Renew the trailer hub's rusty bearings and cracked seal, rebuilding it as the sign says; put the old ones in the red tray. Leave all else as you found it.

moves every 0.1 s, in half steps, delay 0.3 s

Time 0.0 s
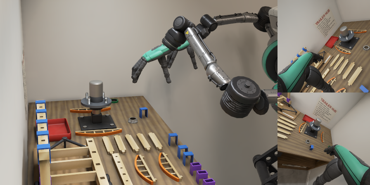C518 R549610694501600499401501510096t515488623i521606624m504606625r487607622l472604602e648559732 L512597599500600500599500489096t515512623i521394624m504394625r487393622l472396602e574590531

hold
R501486499
R501464499
R500450500
R500450500
R501466499
R501482499
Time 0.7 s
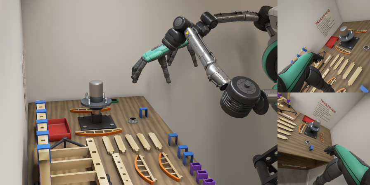C518 R549605694501600499401501510096t515488623i521606624m504606625r487607622l472604602e649558732 L512597599500600500599500489096t515512623i521394624m504394625r487393622l472396602e574590531

hold
hold
hold
B502499502
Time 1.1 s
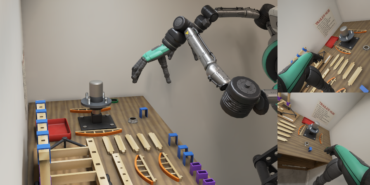C518 R549600694501600499401501510096t515488623i521606624m504606625r487607622l472604602e649556731 L512597599500600500599500489096t515512623i521394624m504394625r487393622l472396602e574590531

B506498507
B513495514
R496502502 B520493522
B527490529
B532489535
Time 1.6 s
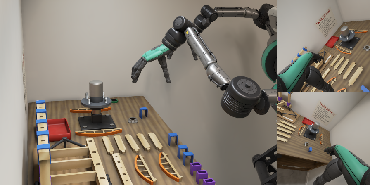C518 R547599693500600499400500509096t515488623i521606624m504606625r487607622l472604602e647556731 L511596597499600500600501491096t515512623i521394624m504394625r487393622l472396602e574590531

B536487539
B539486543
B541485545
B542486546
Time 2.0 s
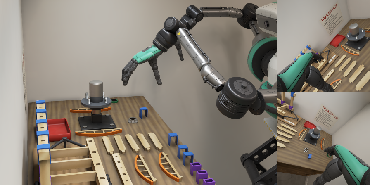C518 R530600689501600499400501501096t515488623i521606624m504606625r487607622l472604602e629556734 L502597590499600500600501499096t515512623i521394624m504394625r487393622l472396602e570590529

B541486544
B539487542
B536487539
B532489535
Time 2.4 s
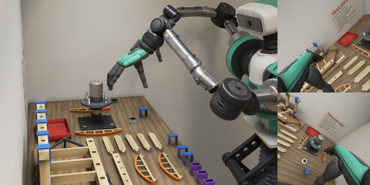C518 R505600679501600499401501488096t515488623i521606624m504606625r487607622l472604602e599556736 L490597578500600500599500511096t515512623i521394624m504394625r487393622l472396602e565590526

B526490529
B520493523
B514495515
B507498508
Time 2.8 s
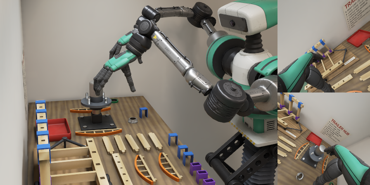C518 R487600669501600500402501479096t515488623i521606624m504606625r487607622l472604602e571556735 L481597567500600500598500521096t515512623i521394624m504394625r487393622l472396602e561590522

hold
hold
hold
hold
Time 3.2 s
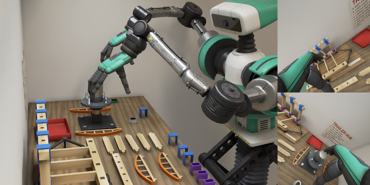C518 R478600663501600500403501474096t515488623i521606624m504606625r487607622l472604602e559556734 L477597561500600500597500526096t515512623i521394624m504394625r487393622l472396602e560590520

hold
L499500499
hold
hold
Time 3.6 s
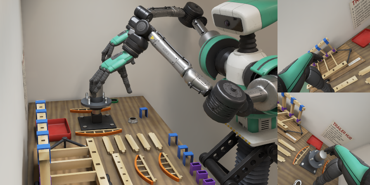C518 R479600664501600500403501474096t515488623i521606624m504606625r487607622l472604602e559556734 L478597562500600500597500525096t515512623i521394624m504394625r487393622l472396602e560590520

hold
hold
R500504500 L500504500e493512504
R499518499e496518499 L497520500e485546510
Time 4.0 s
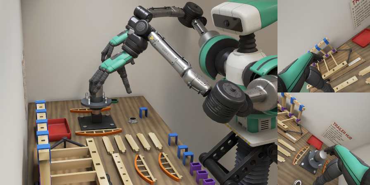C518 R479600664501600500403501474096t515488623i521606624m504606625r487607622l472604602e559556734 L478597561500600500597500525096t515512623i521394624m504394625r487393622l472396602e560590520

R497538500e492538500 L497540500e472582518
R496550499501500499500e490552502 L497552500500500497500e469600521
R497552500e490562504 L497552500e468600522
R500540500500500500500e494560506 L500540500500500500500e468590522
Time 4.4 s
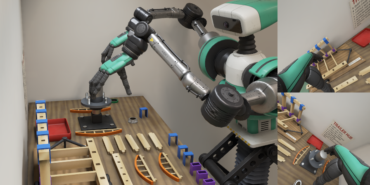C518 R479602664501600500403501474096t515488623i521606624m504606625r487607622l472604602e559558734 L478599561500600500597501526096t515512623i521394624m504394625r487393622l472396602e559593521

R504520501e500546506 L504520501e472568523
R507500501499500501500e503520503 L507500501e482538522
L504490501499500501500
hold
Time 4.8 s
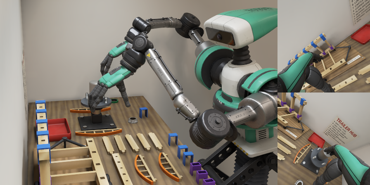C518 R478612663501600500403501474096t515488623i521606624m504606625r487607622l472604602e557569734 L477609561500600500597500526096t515512623i521394624m504394625r487393622l472396602e553613525

hold
hold
hold
R499500504
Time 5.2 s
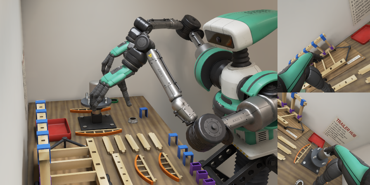C518 R479611664501600499403500474096t515488623i521606624m504606625r487607622l472604602e558571735 L478608561499600500597501526096t515512623i521394624m504394625r487393622l472396602e550617528

R497496511499502501500
R494492524497506503500
R488488536496510502500
R486486547494512503500e513522515
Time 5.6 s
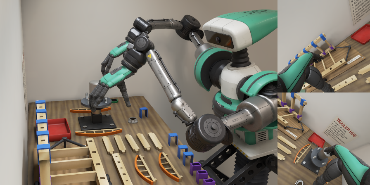C518 R479611664501600499403501474096t515488623i521606624m504606625r487607622l472604602e558571735 L478608561500600500597500526096t515512623i521394624m504394625r487393622l472396602e550617528

R484486557494514503500e517526519
R483488564492516503500e518538522
R483492570490516502500e513548524
R481496570487516502500e509556522
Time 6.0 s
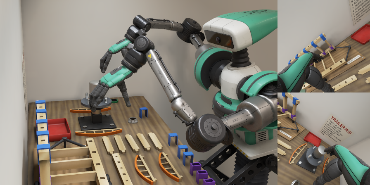C518 R476609671499600496402498481096t515488623i521606624m504606625r487607622l472604602e559575738 L478608561500600500597500526096t515512623i521394624m504394625r487393622l472396602e550617528

R480500567489516500500e506556520
R480510558487514499500
R480514547489510497500e488568510
R477518530489506497500e473566502
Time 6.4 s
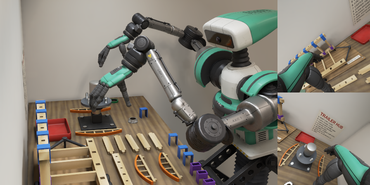C518 R472608685496599488400496492096t515488623i521606624m504606625r487607622l472604602e562585742 L478608561500600500597500526096t515512623i521394624m504394625r487393622l472396602e550617528

R476520516490504496500
R474522498491500495500e456560488
R473518482496496493500e440556479
R469512465498492496500e434546471
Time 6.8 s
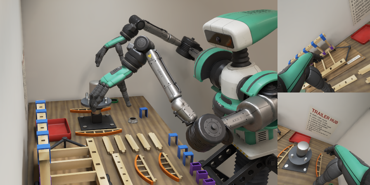C518 R468611692497598480400497499096t515488623i521606624m504606625r487607622l472604602e560598744 L478608561500600500597500526096t515512623i521394624m504394625r487393622l472396602e550617528

R469504454503490497500e437530468
R472496443506488497500e434514462
R476488438508486500500e437502459
R479480438511488503500e442494459
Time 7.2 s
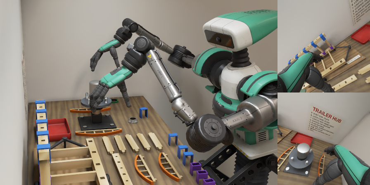C518 R463614689501597477400501496096t515488623i521606624m504606625r487607622l472604602e550608741 L478609562500600499597500526096t515512623i521394624m504394625r487393622l472396602e550618528

R482476441514488502500e449486460
R487474444514490502500e452480460
R490472449516490504500e459476464
R492472456514492505500e468474470
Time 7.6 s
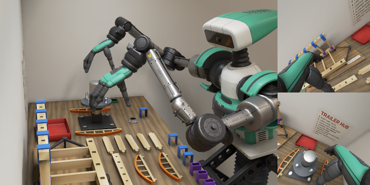C518 R457611676504599484401502487096t515488623i521606624m504606625r487607622l472604602e537610733 L478608561500600500597500526096t515512623i521394624m504394625r487393622l472396602e550617528

R495474465513494504500e474476472
R496476472510496504500e481480476
R500482480507498504500e487484482
R500490489504498504500e493490490
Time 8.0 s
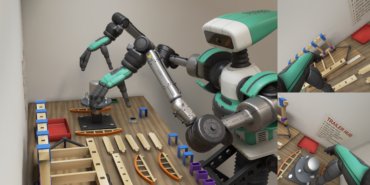C518 R455606666502600495402501480096t515488623i521606624m504606625r487607622l472604602e529605725 L478609561500600500597500526096t515512623i521394624m504394625r487393622l472396602e550618528

Re497496497
hold
R500498500 L500498500
hold
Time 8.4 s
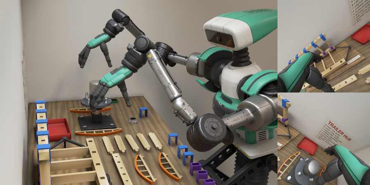C518 R455603663500600500402500479096t515488623i521606624m504606625r487607622l472604602e526602722 L478608561500600500597500526096t515512623i521394624m504394625r487393622l472396602e551617528

hold
hold
R501518499t500501501i500499501m500498500r500498500l500499501
R501538499501500499500t500507501i500493501m500493500r500493500l500495503
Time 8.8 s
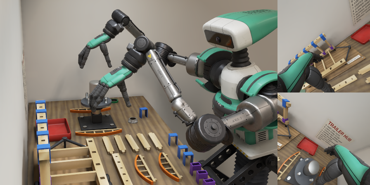C518 R455603663500600500402500478096t515488623i521606624m504606625r487607622l472604602e526602722 L478608561500600500597500526096t515512623i521394624m504394625r487393622l472396602e550617528

R501554499t500511501i500488501m500488500r500488500l500492504
R501554499t500508501i500493501m500488500r500488500l500492504
R503556497t500506500i500495500m500495500r500495500l500497502
R501554499t500501500i500500499m500501500r500497500l500498501
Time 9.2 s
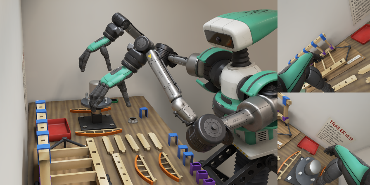C518 R455608663500600500402500478094t515492624i521601625m504602625r488602622l472601604e527603723 L478608561500600500597500526096t515512623i521394624m504394625r487393622l472396602e550617528

R501552499t500516501i500492501m500497500l501497501
R500544500500502500500t500503500i500499500m500497500
R501528499t500513500i500492501m500496500
Rt500495499i500501499m500499500
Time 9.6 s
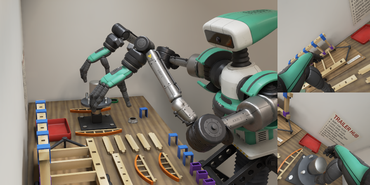C518 R455619662500600500402500478079t515500624i521594625m504595625r488593622l472595607e529607726 L478608561500600500597500526096t515512623i521394624m504394625r487393622l472396602e550617528

hold
hold
hold
hold
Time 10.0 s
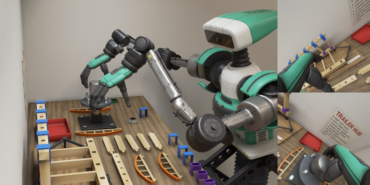C518 R455624662500600500402500479067t515508625i521589626m504591625r488592622l473593608e531609727 L478608561500600500597500526096t515512623i521394624m504394625r487393622l472396602e550617528

Rt500504500i500496500m500497500r500497500l500493502
Rt500506500i500494500m500495500r500495500l500491502
Rt500506500i500494500m500495500r500495500l500492501
Rt500506500i500494500m500495500r500495500l500495500
Rt500505500i500494500m500495500r500495500l500496500
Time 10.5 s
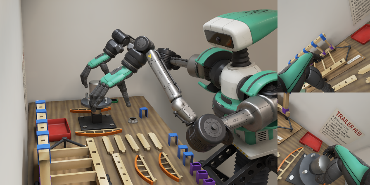C518 R455624662500600500402500479070t515505624i521589625m504590625r488591622l473589609e531609727 L478608561500600500597500526096t515512623i521394624m504394625r487393622l472396602e550617528

Rt500505500i500494500m500495500r500495500l500496500
Rt500504500i500495500m500495500r500495500l500496500
Rt500504500i500500501m500495500r500495500l500496500
Rt500510499i500495500m500497499r500494500l500499500
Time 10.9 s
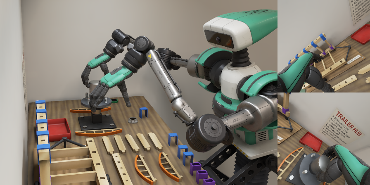C518 R455624662500600500402500479056t515512624i521582625m504583625r488584622l473581609e531609727 L478608561500600500597500526096t515512623i521394624m504394625r487393622l472396602e550617528

Rt502533493i499483497m500492498
Rt505551481i499471493m500486496
Rt506554477i499469492m500483496
Rt506554475i499466490m501480495r500499500l500499500
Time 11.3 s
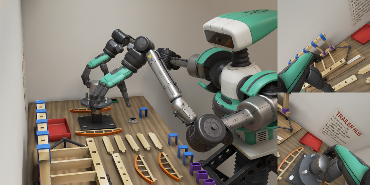C518 R455624662500600500402500479053t515513624i521581626m504581626r488579622l473578609e531609727 L478608561500600500597500526096t515512623i521394624m504394625r487393622l472396602e550617528

Rt506554475r500497500l500497500
Ri499465490
Rm501479495r500497500
Rt506554474r500492498
hold
R499492501
R499478501
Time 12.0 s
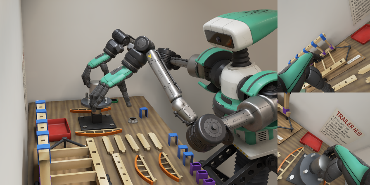C518 R456624662501600500402501479049t515517624i521580625m504581625r487574622l473575609e531609727 L478608561500600500597500526096t515512623i521394624m504394625r487393622l472396602e550617528

R499462501
R500444500
R501442501500500500500r501497500
R499436504e485474483
R492440523
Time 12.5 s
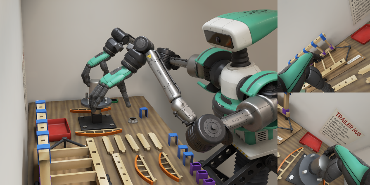C518 R455621662501600500402501479049t516517625i520580625m504581626r487571621l473575609e530608726 L478608561500600500597500526096t515512623i521394624m504394625r487393622l472396602e550617528

R483456553t504554474r501498500
R474478580
R467492596
R466510600
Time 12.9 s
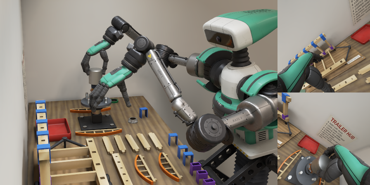C518 R454609664501600500402501479049t516517624i520580625m504581626r487572621l473575609e527604724 L478608561500600500597500526096t515512623i521394624m504394625r487393622l472396602e551617528

R467528596
R471550586
R474568574
R476582566
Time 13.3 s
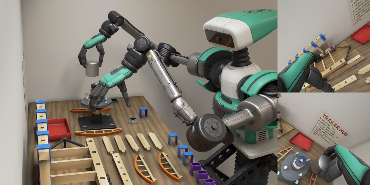C518 R448607681501600500402501479049t516517624i520580625m504581626r487572622l473575609e531604727 L478608561500600500597500526096t515512623i521394624m504394625r487393622l472396602e551617528

R477586561
R477586559
R479586557
R480586558
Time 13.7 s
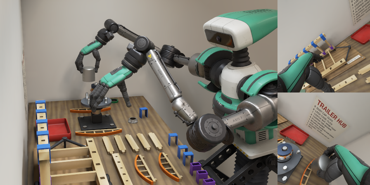C518 R443620697501600500402501479049t516517624i520580625m504581626r487572622l473575609e537607732 L478608561500600500597500526096t515512623i521394624m504394625r487393622l472396602e551617528

R479586560
R480574553e509504505
R484558540e501504501
R491534527t503554474m501479494r501498500
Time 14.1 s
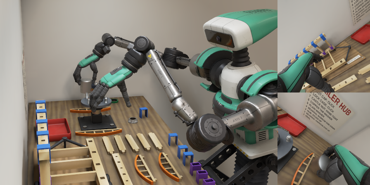C518 R438638709501600500402501479049t516517624i520580625m504581626r487572622l473575609e541610735 L478608561500600500597500526096t515512623i521394624m504394625r487393622l472396602e551617528

R496516510
hold
R501498499
hold
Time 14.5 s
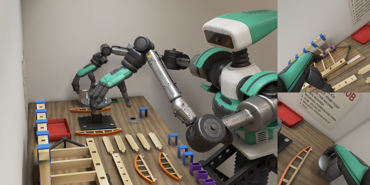C518 R435650717501600500402501479049t515517624i520580625m504581626r487573622l473575609e541611736 L478608561500600500597500526096t515512623i521394624m504394625r487393622l472396602e550617528

hold
R500512500
R500524500
R500534500
R500530500
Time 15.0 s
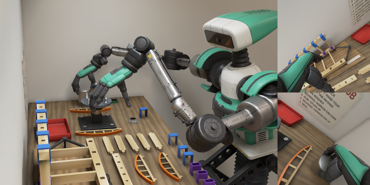C518 R435651718501600500402501479049t514517624i520580625m504581626r487573622l473575609e541612736 L478608561500600500597500526096t515512623i521394624m504394625r487393622l472396602e550617528

R500518500
hold
hold
hold
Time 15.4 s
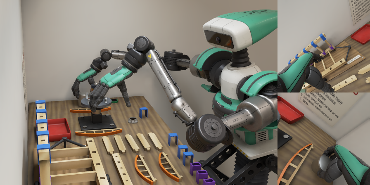C518 R435656718501600500402501479049t514517624i521580625m504581626r487573622l473575609e542613736 L478608561500600500597500526096t515512623i521394624m504394625r487393622l472396602e550618528

R500502500t504543485i500473494m501484496
Rt501516497i500491499m500494499r500499500
Rt500499500i500501500m500501500r500501500l500501500
Rt500499500r500502500l500502500
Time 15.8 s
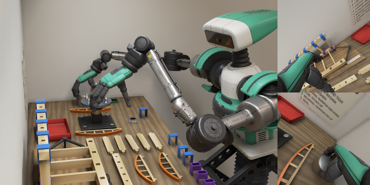C518 R435657718501600500402501479049t514517624i521580625m504581626r487573622l473575609e542613736 L478608561500600500597500526096t515512623i521394624m504394625r487393622l472396602e550617528

Rt500499500i499502500m500502500r500503500l500503500
Rt500499500i499502500m500502500r500503500l500503500
Rt500496499i499506500m500506500r500507500l500506500
Rt501488499i500510500m500510500r500512500l500511500
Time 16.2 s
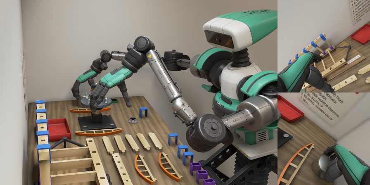C518 R435657718501600500402501479053t514514624i521582625m504583626r487574622l473576609e542613736 L478608561500600500597500526096t515512623i521394624m504394625r487393622l472396602e550618528

Rt501490500r500511499l500511499
Rt501495501i501504500m500503500
Ri501499500m500498500
R500498500i500497500m500496499
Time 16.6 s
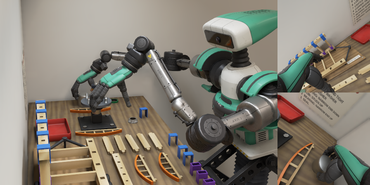C518 R435658718501600500402501479060t514511624i520586625m504587626r487580622l472581610e542613736 L478608561500600500597500526096t515512623i521394624m504394625r487393622l472396602e550618528

Rt500501500i500496500m500496500
Rm500498500
R500494500i500499500m500499500r501500500
R500472500
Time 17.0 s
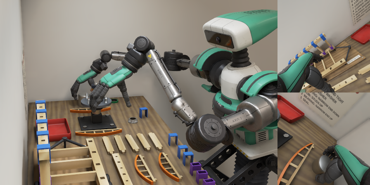C518 R435657718501600500402501479071t515504625i521590625m504590625r487589621l473587610e542613736 L478608561500600500597500526096t515512623i521394624m504394625r487393622l472396602e550617528

R503446497
R511428480
R516422460500498500500
R524424440500496500500
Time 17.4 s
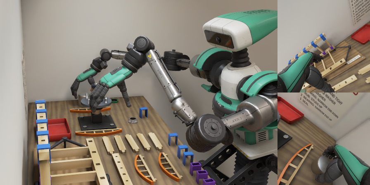C518 R435654718501600500402501479068t515505625i521588625m504588625r488589621l473587610e541613736 L478608561500600500597500526096t515512623i521394624m504394625r487393622l472396602e550618528

R528426424500494500500
R530428419500494500500
R532428417500494500500
R532428417500494500500
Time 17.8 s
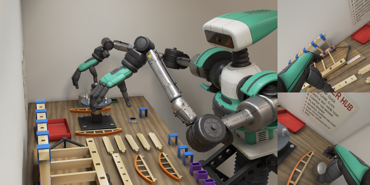C518 R438639709500600500403500477069t515505625i521588625m504588625r488589621l473587610e541610736 L478608561500600500597500526096t515512623i521394624m504394625r487393622l472396602e550617528

R532430417500494500500e477484484
R532438411500492500500
R534450406
R537470400499494499500
